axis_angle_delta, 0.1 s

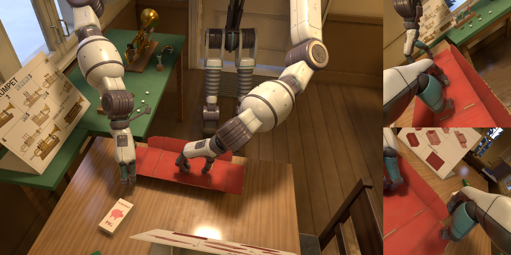R 688 -457 772, 0 -1 -100, 100 8 0, 50, tips 22 23 153, 30 93 154, 6 93 154. L 675 -221 762, 0 0 -100, 23 97 0, 42, tips 22 -29 153, 30 -91 154, 6 -92 154. Camera 1324 -274 1591, -72 4 -69, 4 100 1

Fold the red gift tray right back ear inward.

right position: -1.9 0.6 0.3; rotation: 0.13 -0.74 0.66 1.5; gripper: 5.0; thumb: 0.0 0.0 0.0; index: 0.0 -0.1 0.0; middle: 0.0 0.0 0.0
left position: 0.0 0.3 -1.2; rotation: 0.95 -0.23 0.19 0.7; gripper: 4.8; thumb: 0.0 0.5 0.1; index: 0.0 -0.1 0.1; middle: 0.0 -0.1 0.1
